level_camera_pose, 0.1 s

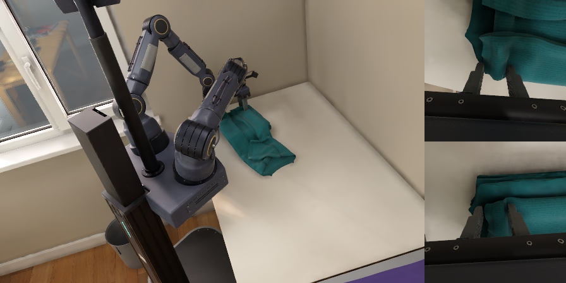R -45 970 1514, 0 100 0, 44 0 -90, 38. L -182 969 1446, 0 100 0, 44 0 -90, 35. Base. Camera 1048, -13 60 79, 98 20 0
R489743628500600500544500410038 L454742612500600500544500410035 B500500500

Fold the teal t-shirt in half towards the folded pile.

R488743629500600500544500410046 L454743613500600500544500410042
